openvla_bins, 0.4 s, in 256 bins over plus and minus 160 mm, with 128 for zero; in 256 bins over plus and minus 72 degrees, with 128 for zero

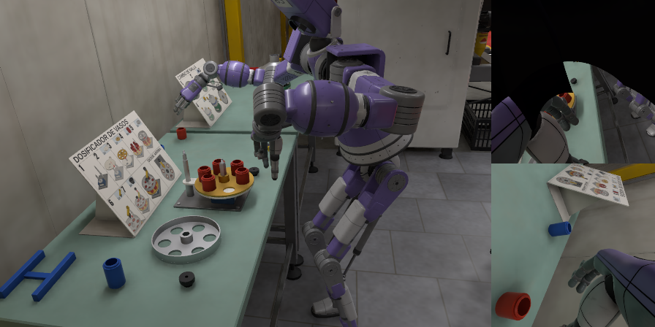R -294 -253 1877, -55 59 59, -40 43 -81, 57, tips 15 11 124, 24 83 126, 7 82 125, -10 40 66. L 65 11 1008, 8 90 43, 13 42 -90, 51, tips 15 -14 125, 24 -80 125, 6 -80 126, -10 -40 66. Base. Camera 713, -8 -90 -43

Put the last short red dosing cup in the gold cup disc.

131 164 145 128 128 128 151 128 128 128 128 128 128 128 128 128 128 128 128 128 128 128 128 128 128 137 128 128 128 128 128 128 128 128 128 128 128 128 128 128 128
